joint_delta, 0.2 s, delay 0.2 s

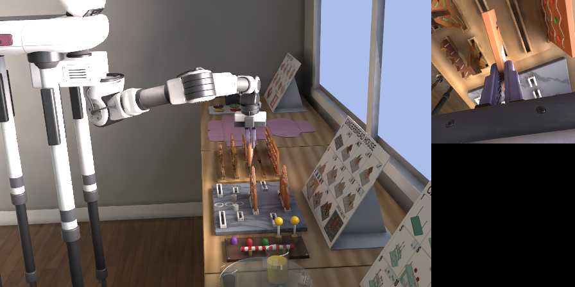R joints 33 106 -98 103 -76 79 -14, 721 153 930, 0 0 -100, 99 -16 0, 6. Torso joints 642. Base. Camera 589 -1731 1529, 0 95 -30, 100 -1 -4

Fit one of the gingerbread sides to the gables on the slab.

R596537521514538513594498 B500500500
